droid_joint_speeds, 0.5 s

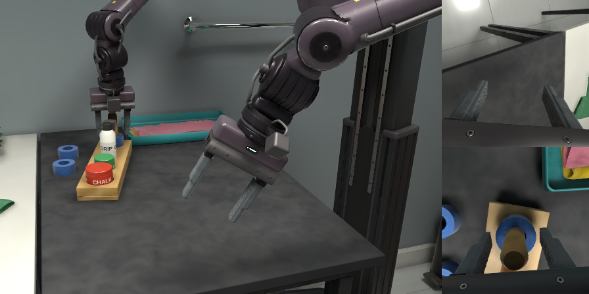R joints 69 63 -104 77 -62 -11 37, 427 -469 73, -6 -17 -98, -93 36 0, 60. L joints 78 46 -105 89 -36 -10 1, 589 155 161, 39 -30 -87, 70 -52 49, 70. Torso joints 876. Base. Camera 999 654 487, -61 -71 -35, -77 64 2

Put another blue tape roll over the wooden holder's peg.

[0.31, 0.02, 0.09, 0.16, -0.38, -0.13, -0.35, 0.32, 0.00, -0.01, 0.00, -0.01, 0.00, 0.01, 0.00, 0.37, 0.000, 0.000, 0.000, 0.000]
